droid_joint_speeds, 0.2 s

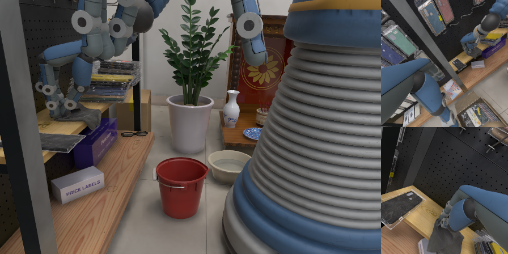R joints 67 -13 50 48 21 39 -72, 755 201 487, 22 6 -97, 94 26 23, 0, tips 25 65 198, 37 85 201, 7 82 198, -22 80 194. L joints 128 37 -27 138 -34 53 -15, 383 486 687, 0 0 -100, -100 0 0, 154, tips 26 17 196, 37 -167 198, 7 -168 200, -22 -169 194. Torso joints 186. Camera 314 841 712, 13 -93 -35, -99 -16 4

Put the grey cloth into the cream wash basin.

[0.05, -0.02, 0.00, 0.04, 0.26, 0.01, -0.20, 1.00, 0.000, 0.000, 0.000, 0.000, 0.000, 0.000, 0.000, 0.000, 0.000, 0.000, 0.000, 0.000, 0.00, 0.00, 0.00, 0.00, 0.00, 0.00, 0.00, 0.00, 0.000, 0.000, 0.000, 0.000, 0.000, 0.000, 0.000, 0.000, 0.000, 0.000, 0.000, 0.000, 0.000]
